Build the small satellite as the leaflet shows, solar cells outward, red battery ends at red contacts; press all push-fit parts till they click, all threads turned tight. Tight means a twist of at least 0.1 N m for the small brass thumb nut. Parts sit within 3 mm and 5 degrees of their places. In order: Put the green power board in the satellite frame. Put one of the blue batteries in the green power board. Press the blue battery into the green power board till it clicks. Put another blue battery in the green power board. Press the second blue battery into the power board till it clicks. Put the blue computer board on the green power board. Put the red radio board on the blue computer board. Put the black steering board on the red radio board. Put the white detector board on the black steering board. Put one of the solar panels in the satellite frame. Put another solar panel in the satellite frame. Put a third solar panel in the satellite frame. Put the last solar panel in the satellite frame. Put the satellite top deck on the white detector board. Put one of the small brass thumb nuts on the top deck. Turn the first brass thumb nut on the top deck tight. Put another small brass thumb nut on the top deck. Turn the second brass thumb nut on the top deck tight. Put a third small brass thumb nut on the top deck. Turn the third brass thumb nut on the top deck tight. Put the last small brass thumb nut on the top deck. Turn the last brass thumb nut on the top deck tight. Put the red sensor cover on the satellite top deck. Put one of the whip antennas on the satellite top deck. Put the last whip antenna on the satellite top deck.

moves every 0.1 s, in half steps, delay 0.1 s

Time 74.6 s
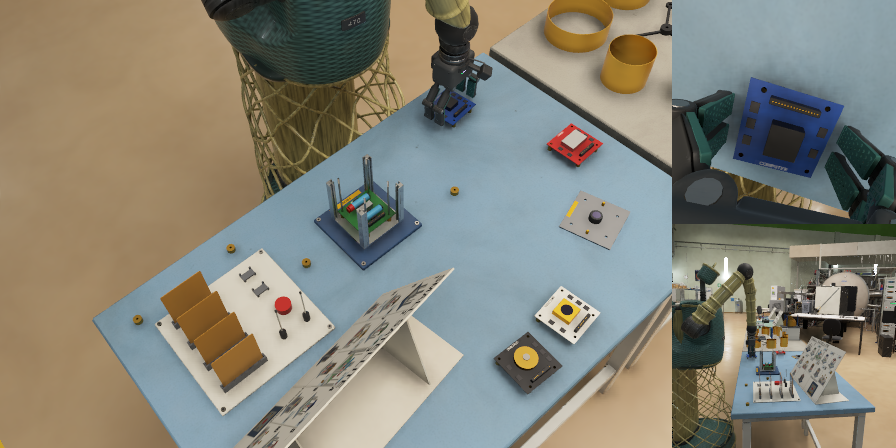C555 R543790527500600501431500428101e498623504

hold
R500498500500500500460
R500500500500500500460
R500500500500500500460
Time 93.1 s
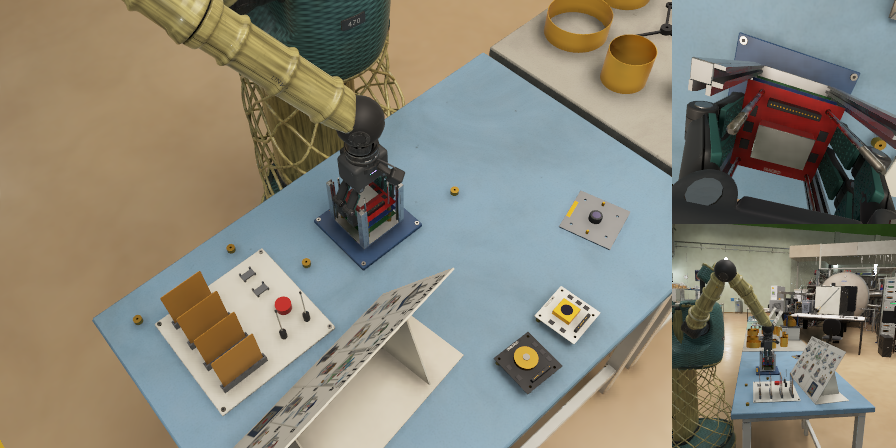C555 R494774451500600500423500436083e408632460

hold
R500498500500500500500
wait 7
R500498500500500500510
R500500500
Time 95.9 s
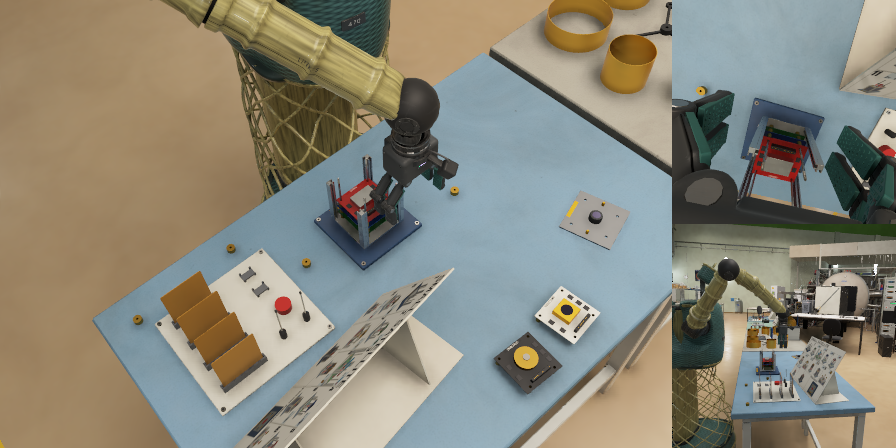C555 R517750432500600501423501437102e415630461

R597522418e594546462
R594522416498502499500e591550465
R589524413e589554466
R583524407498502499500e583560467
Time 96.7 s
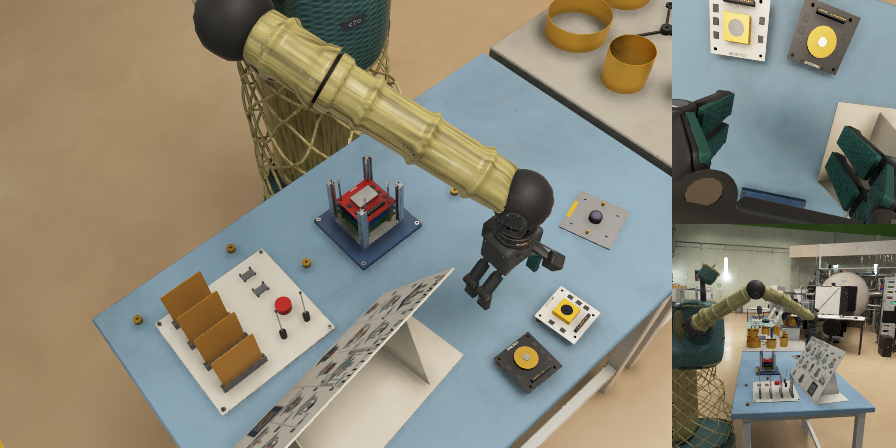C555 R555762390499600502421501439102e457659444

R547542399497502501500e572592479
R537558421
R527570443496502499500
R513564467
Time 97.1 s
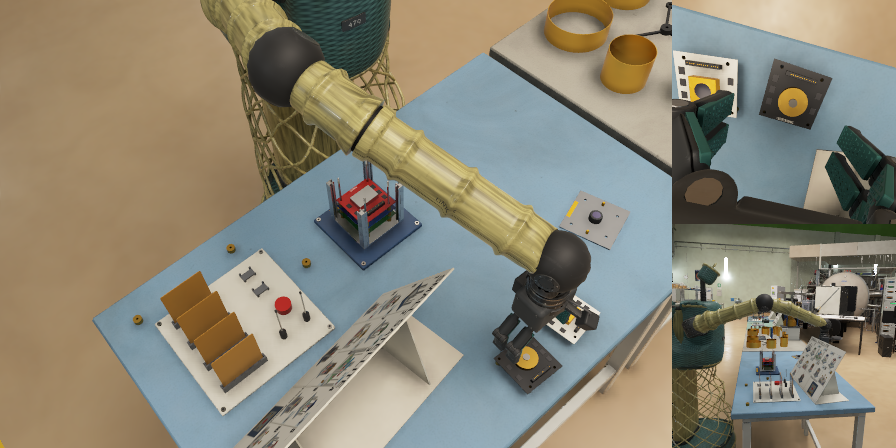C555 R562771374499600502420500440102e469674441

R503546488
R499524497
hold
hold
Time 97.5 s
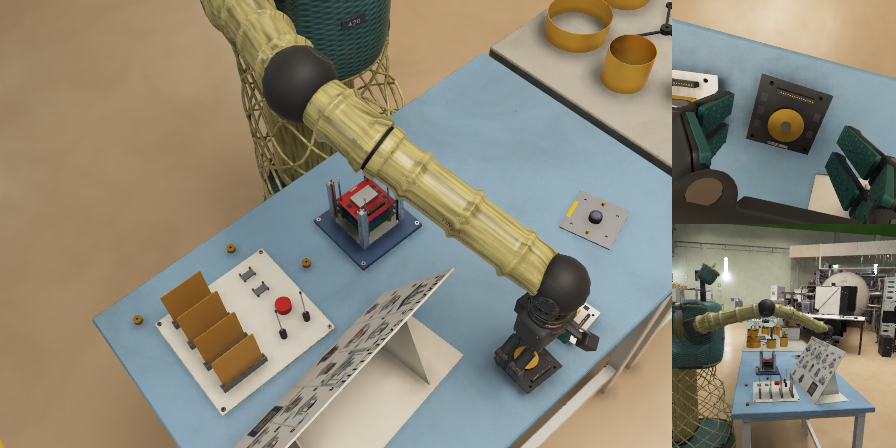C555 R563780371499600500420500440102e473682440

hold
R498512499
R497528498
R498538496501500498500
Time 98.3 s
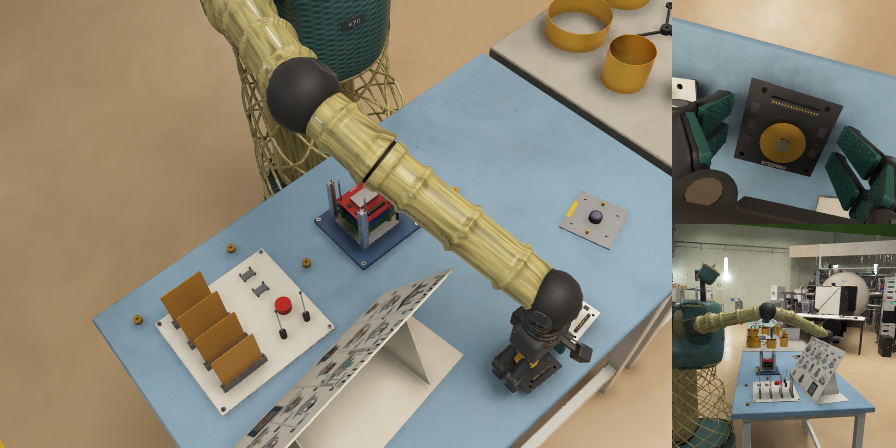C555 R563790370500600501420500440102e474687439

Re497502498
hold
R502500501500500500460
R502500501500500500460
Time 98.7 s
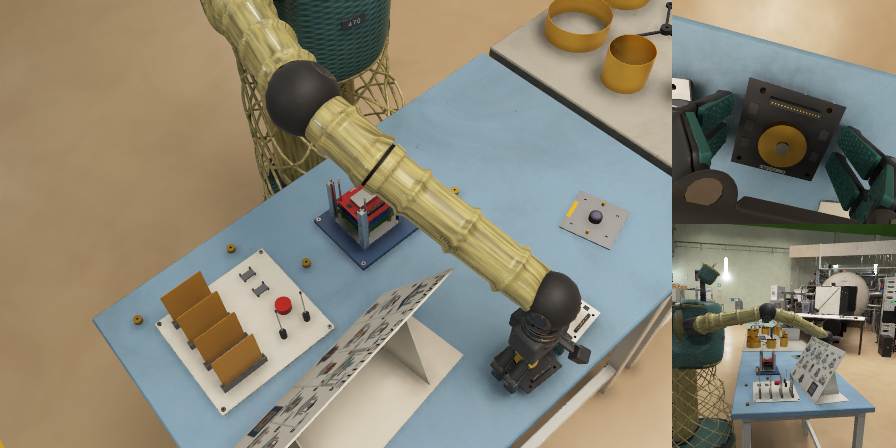C555 R563791371500600501420500440101e474689438

R500500500500500500460
R499502502500500500490
R500500500500500500490
R500500500500500500490
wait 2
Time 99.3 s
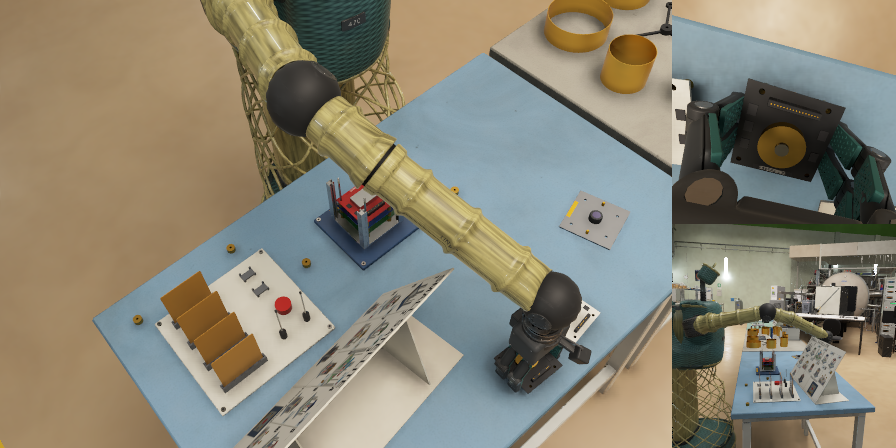C555 R563791370500600501420500440083e474689438

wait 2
R501476503
R498450506
R490418518
R478404536e454422510
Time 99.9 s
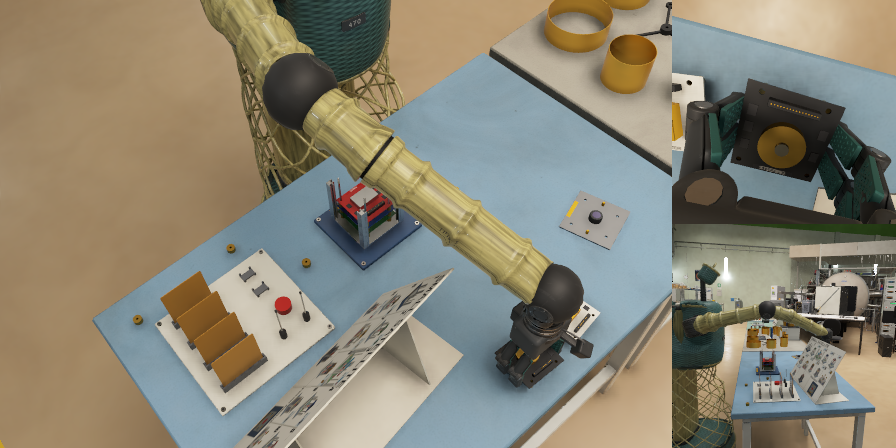C555 R562781372500600500420500440083e471681439

R463406562e432404514
R449424586502498501500e422398519
R440442602e417400526
R434456610502498501500e418410529
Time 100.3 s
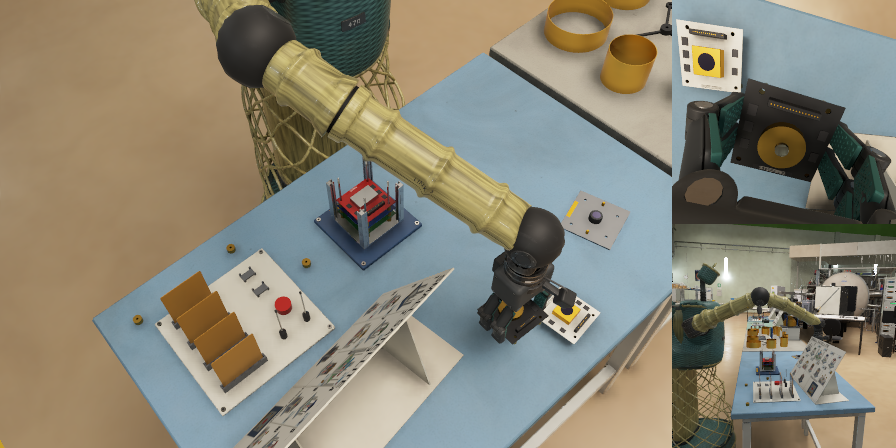C555 R552765389500600500420500440083e455660443

R432462611e418418531
R430462610503498502500e421426534
R427460607503496502500e419432537
R425460603e417436540
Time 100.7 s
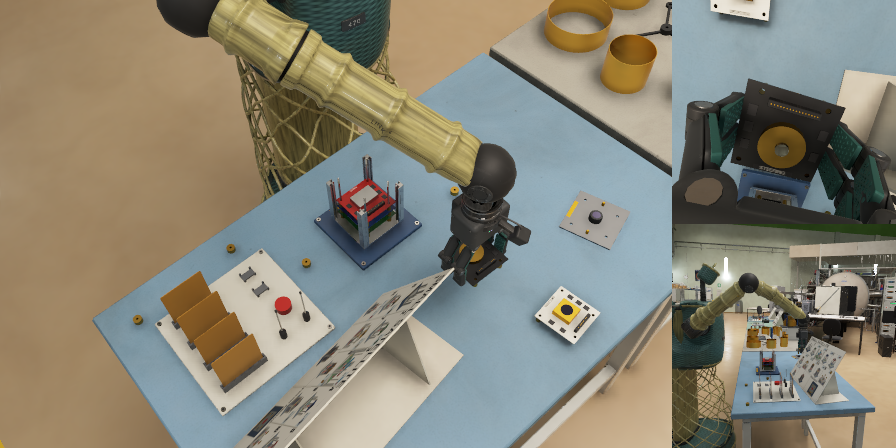C555 R537757412500600499421500438083e437642451

R418458599e413440542
R413458596502498501500e407446543
R408456589e401454546
R406456584503498502500
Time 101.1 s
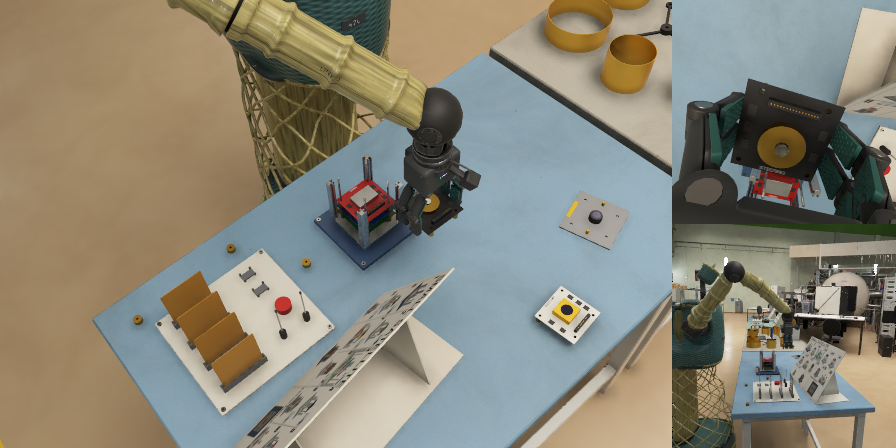C555 R520749430500600499422500437083e423633458

R407458579503498502500
R412466573503498502500e401478546
R423492564e418494531
R437524549502498501500
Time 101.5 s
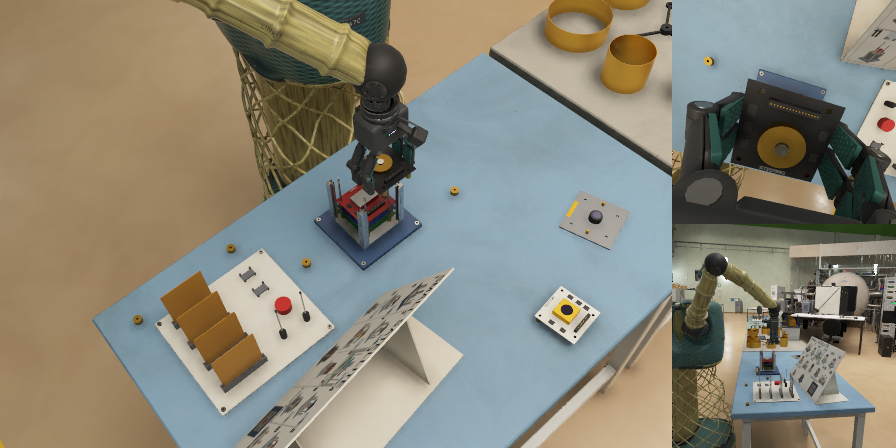C555 R499742448500600500423501436083e397625471

R464542528
R488542511
R498526503
hold
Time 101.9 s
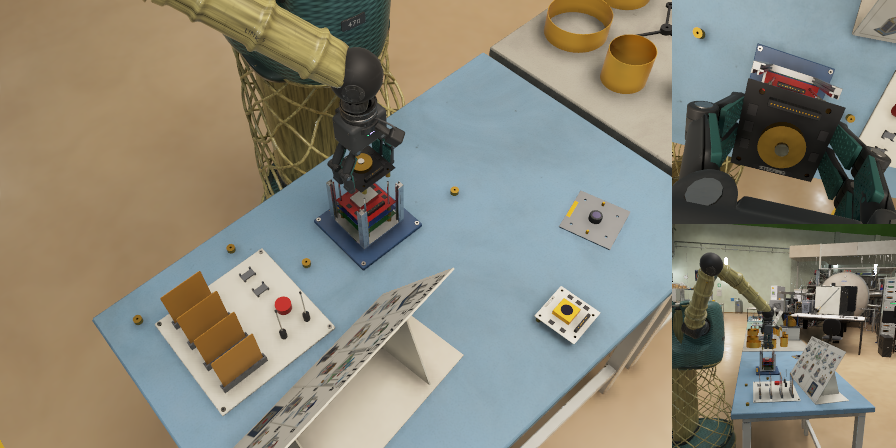C555 R494749451500600501423500436083e395626471

hold
R502498501
hold
hold
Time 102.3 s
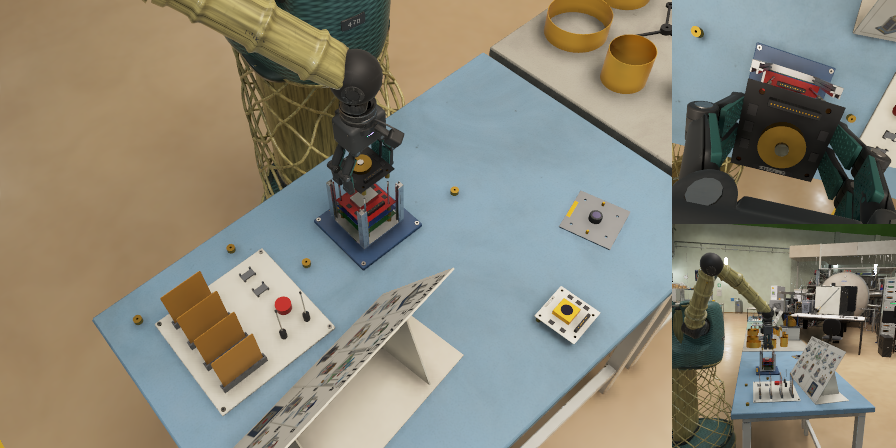C555 R494750451500600501423500436083e395626471

hold
R503498499
R503500499
hold
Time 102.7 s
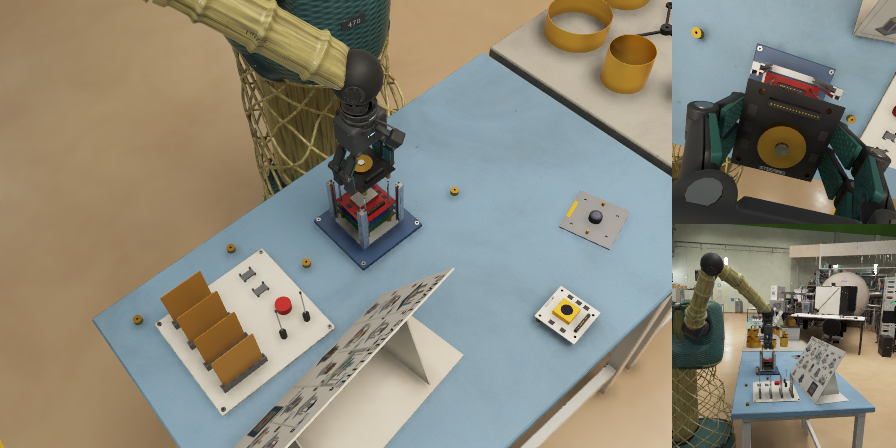C555 R494750451500600501423501436083e396626470

hold
hold
hold
R503502499
R504506498502502501500
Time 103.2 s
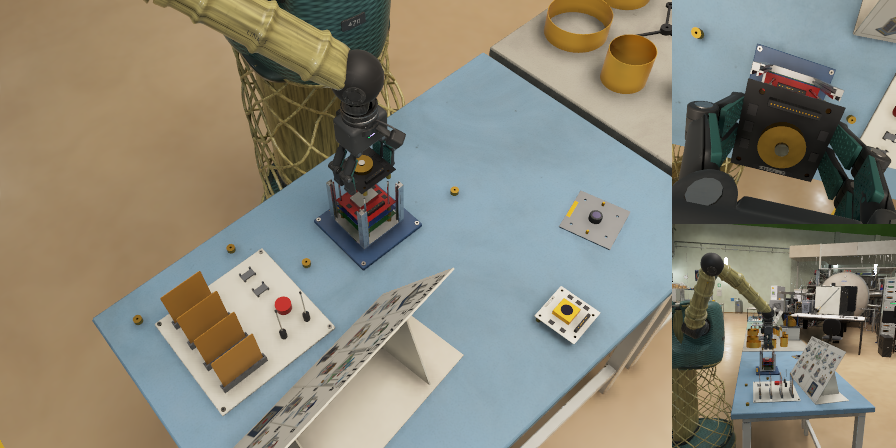C555 R494750451500600501423501436083e396626470

R503508499
R500510500500500500500
R499510502e500506493
R499510502e500508493
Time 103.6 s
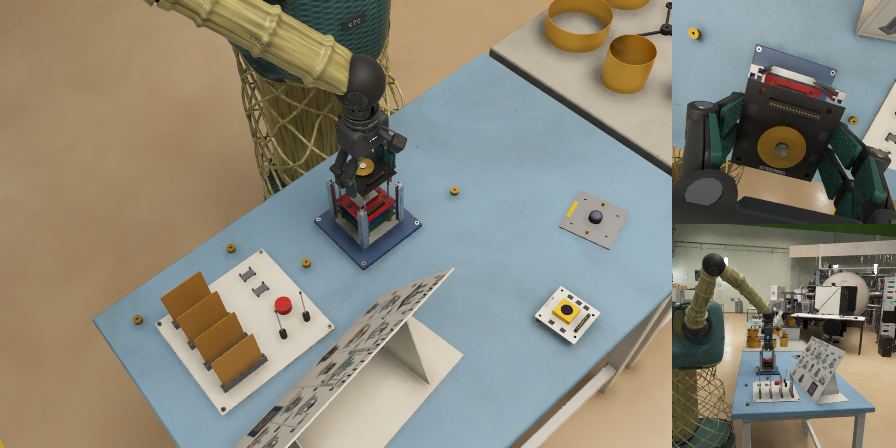C555 R495752451500600501423501436083e397627469

R500510500
R501514498
R500500500
hold
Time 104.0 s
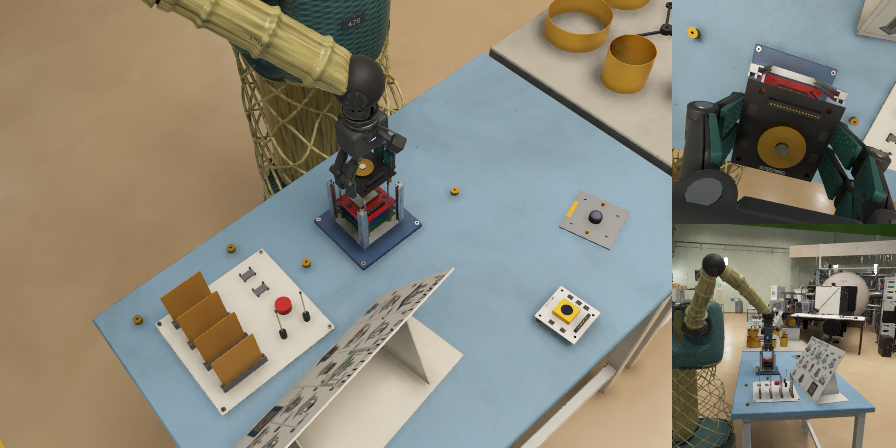C555 R495752451500600501423501436083e397627469

hold
R502500501
hold
hold
R500492500
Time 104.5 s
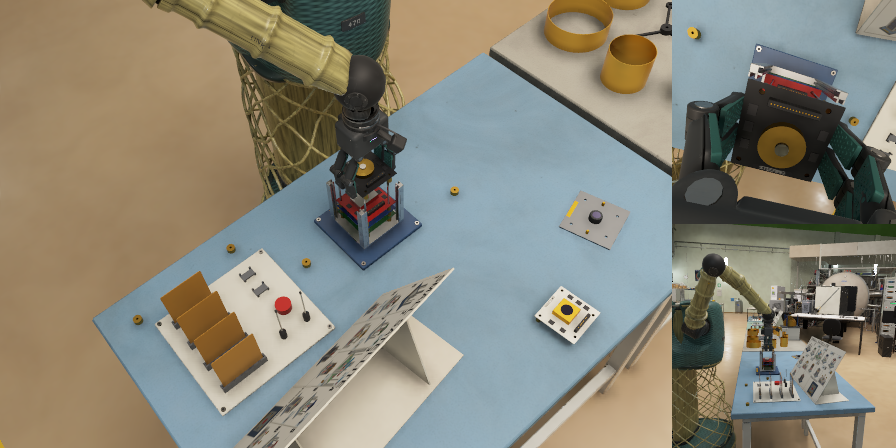C555 R495752451500600501423501436083e397627469

R500488500
R500490500
R502496501
hold
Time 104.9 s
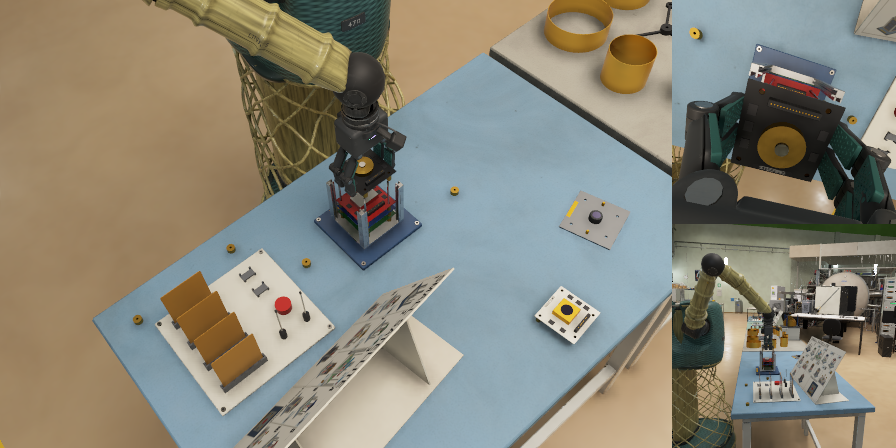C555 R495750451500600501423501436083e396626470

hold
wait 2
R499498502
hold
hold
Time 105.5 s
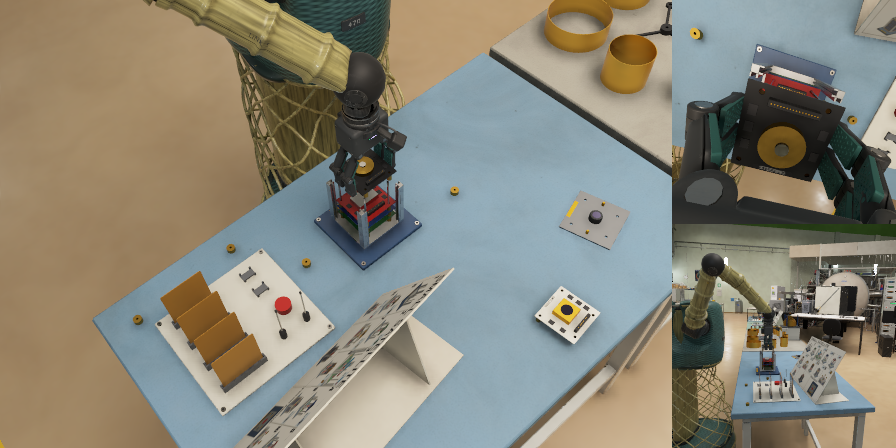C555 R495750451500600501423501436083e396626470

hold
R500500500
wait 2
R500502500
R500504500
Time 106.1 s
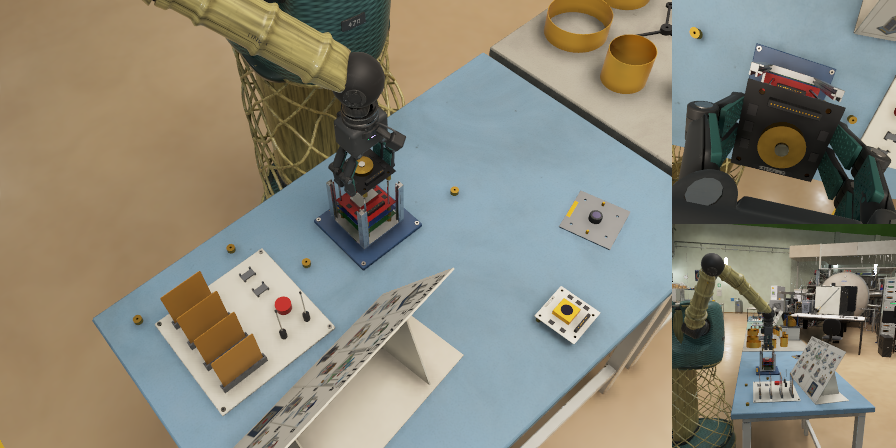C555 R494750451500600501423501436083e396626470

R500508500
R500510500
R501510503
R501510503
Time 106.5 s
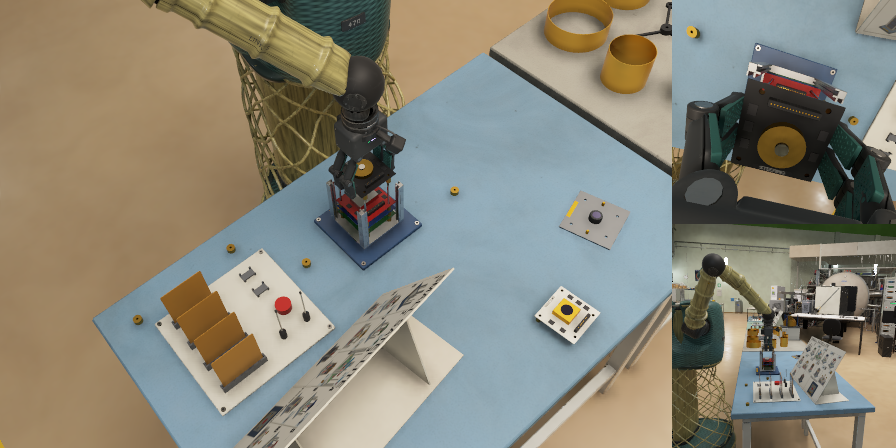C555 R494753451500600501423500436083e397626469

R502512501
R502512501
hold
hold
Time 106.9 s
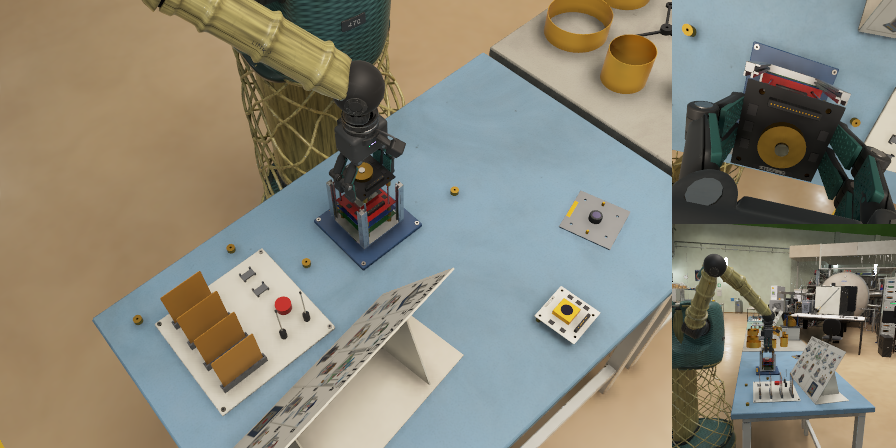C555 R494755451500600501423501436083e398627468

hold
hold
R502522501e507510486
R502546501e519516476
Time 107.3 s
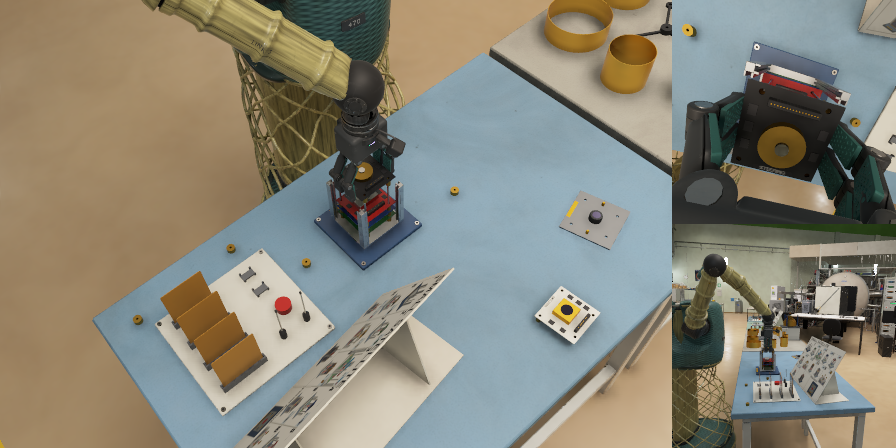C555 R494755451500600501423500436083e398627469

R502560501
R502560501
R502546501
R501532503
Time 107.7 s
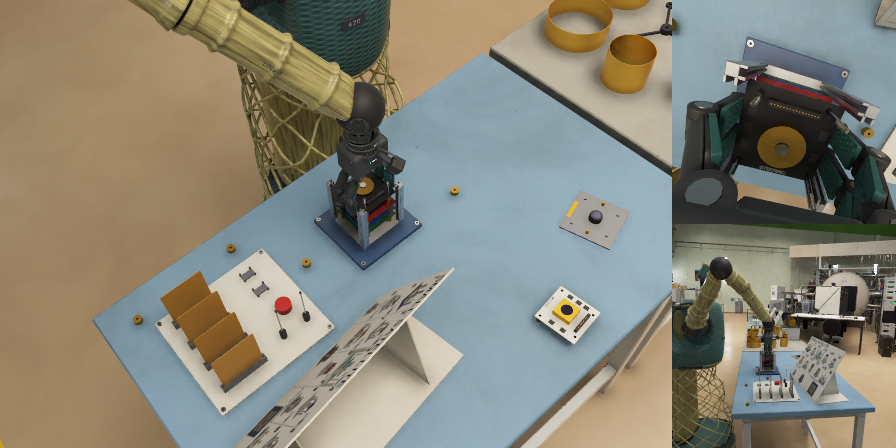C555 R494767451500600502423501436083e404630464

R501522503e511510488
R502520501
R503520502
hold
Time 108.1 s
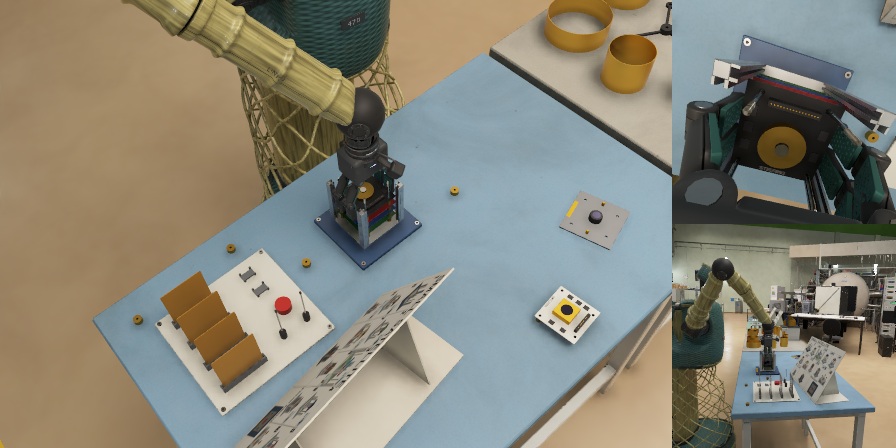C555 R494770451500600501423500436083e406631462

R501510503
R501500503
hold
R503498502
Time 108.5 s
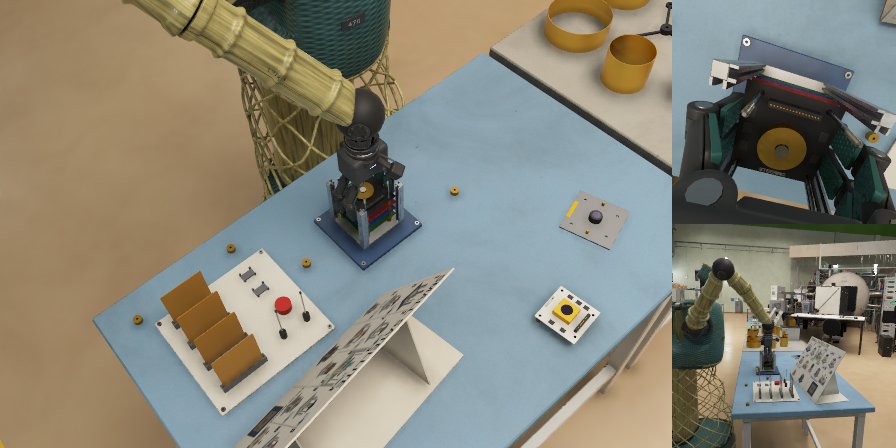C555 R494770451500600501423500436083e406631462

hold
hold
R502500501500500500500
hold
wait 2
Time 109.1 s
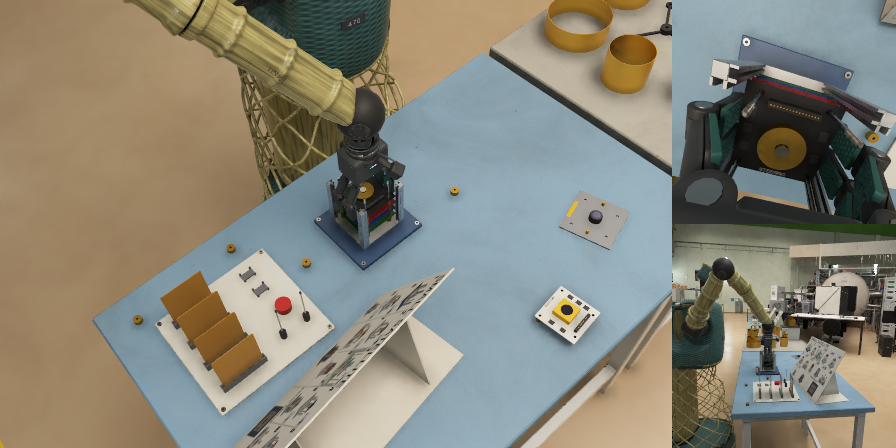C555 R494770451499600501423500436083e407631462

R502500501500500500510
hold
hold
hold
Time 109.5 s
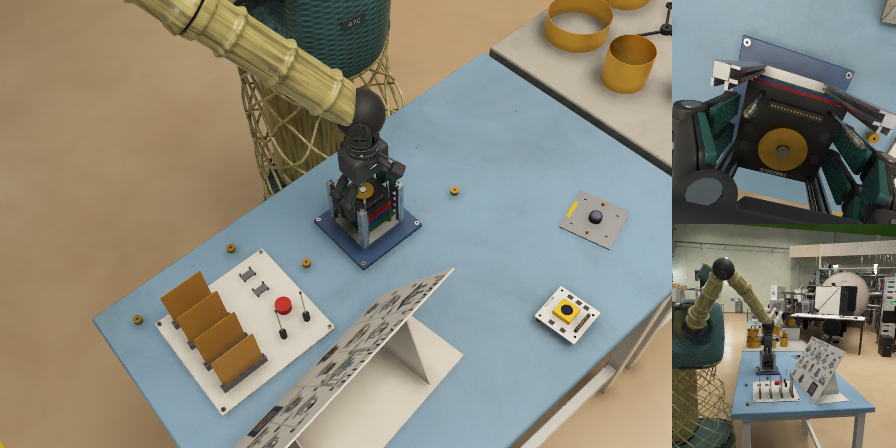C555 R494770451499600500423500436093e407631462

hold
hold
R502476501503500499500
R501450503
R499420502500500500500e454482532
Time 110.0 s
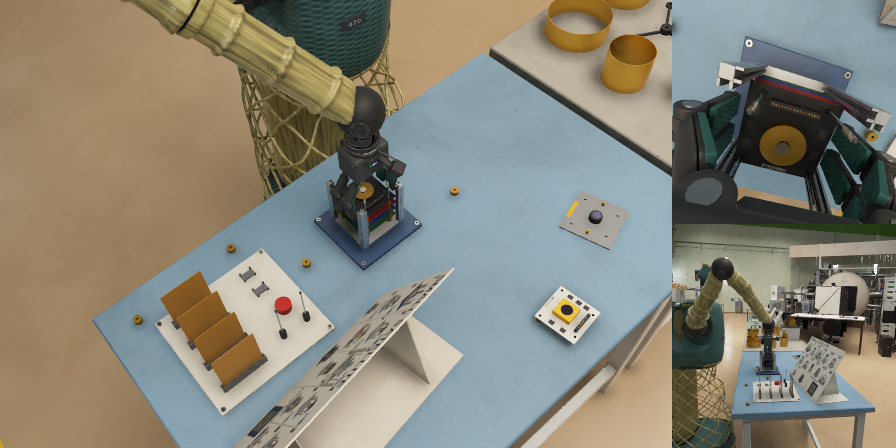C555 R494765451500600502423501436093e403629464

R503404499500500500509e452480535
R520404489e472482527
R541420475500498500500e504488512
R567460459e548500487
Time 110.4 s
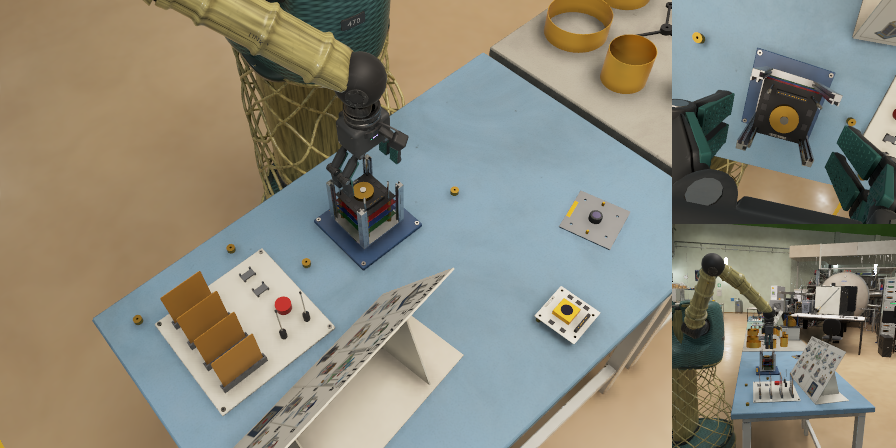C555 R497747450500600501423501436102e397626469

R588498446501498503500e582512464
R602522436501496503500e605524453
R608532431500496500500e609532451
R608534431499496497500e608538452
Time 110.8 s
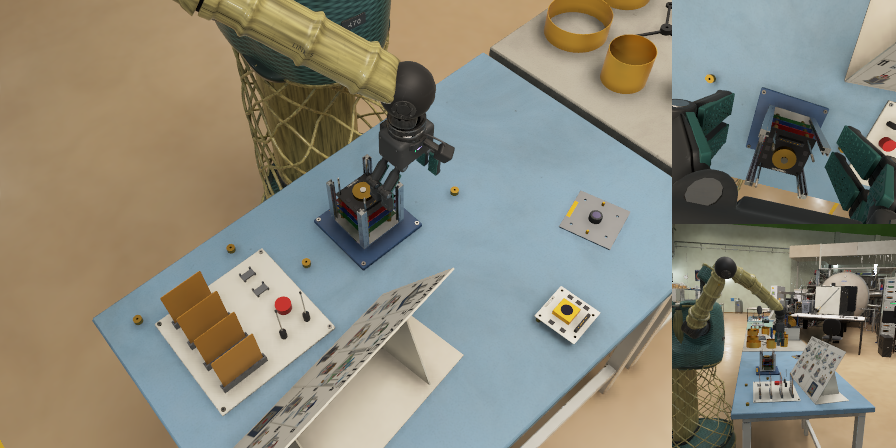C555 R516747437499600502425500434102e412628464

R609532432499496497500e604544457
R611534430498496499500e604550462
R611534430497496498500e603556466
R611534430497496498500e602560471
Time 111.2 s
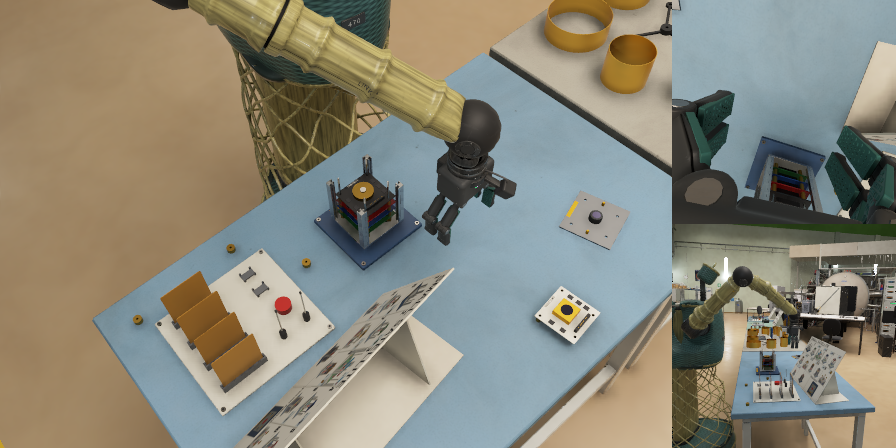C555 R539754423499600502427501432102e435638454

R608532431498496499500e603564473
R608532431498496499500e602570478
R609534432497496498500e603576483
R607538432497496498500e604582489
